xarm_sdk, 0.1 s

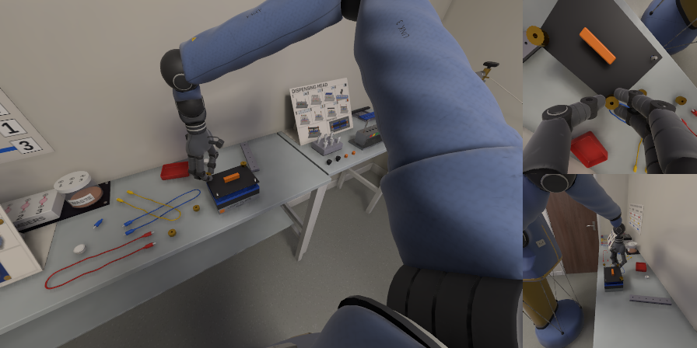R 707 -65 120, 0 -1 -100, -72 70 0, 13, tips 0 -18 176, 15 16 177, -15 18 178. Base. Camera 134 -38 591, 69 -29 -66, -39 -92 0
arm.set_servo_cartesian([707.4, -65.5, 119.9, -179.9, -0.3, -134.0])
arm.set_gripper_position(71)
arm.move_thumb(0.0, -18.3, 176.4)
arm.move_index(15.2, 16.1, 177.1)
arm.move_middle(-15.2, 17.7, 177.8)
base.move(0.0, 0.0, 0.0)

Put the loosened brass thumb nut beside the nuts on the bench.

arm.set_servo_cartesian([708.2, -63.6, 120.7, -180.0, -0.3, -110.3])
arm.set_gripper_position(0)
arm.move_thumb(0.0, -8.5, 172.9)
arm.move_index(15.2, 10.6, 174.9)
arm.move_middle(-15.2, 10.4, 175.5)
